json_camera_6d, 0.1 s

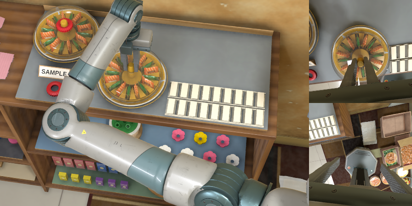R 440 50 1207, 1 51 86, 88 40 -25, 128. L -72 -113 1568, 1 50 86, 99 13 -8, 22. Base. Camera 2213, -1 -51 -86
{"right": {"position": [0.440, 0.050, 1.207], "rotation": [0.474, -0.759, 0.446, 0.881, 0.402, -0.251], "gripper": 0.128}, "left": {"position": [-0.072, -0.113, 1.568], "rotation": [0.154, -0.855, 0.496, 0.988, 0.130, -0.082], "gripper": 0.022}, "base": [0.000, 0.000, 0.000]}

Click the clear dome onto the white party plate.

{"right": {"position": [0.439, 0.048, 1.208], "rotation": [0.474, -0.759, 0.447, 0.881, 0.402, -0.252], "gripper": 0.128}, "left": {"position": [-0.072, -0.106, 1.578], "rotation": [0.152, -0.851, 0.502, 0.988, 0.126, -0.084], "gripper": 0.017}, "base": [0.000, 0.000, 0.000]}
